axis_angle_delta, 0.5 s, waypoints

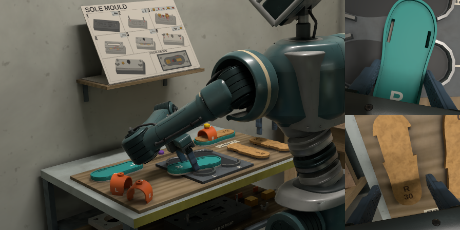R 440 -320 78, -1 1 -100, -1 100 1, 76. L 434 74 42, -8 -39 -92, -98 19 0, 70. Base. Camera -908 1208 661, 76 -60 -25, -63 -77 -4

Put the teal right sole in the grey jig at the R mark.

left position: 0.1 -2.7 2.7; rotation: -0.02 0.00 1.00 20.0; gripper: 6.2
base: -0.1 0.0 0.0
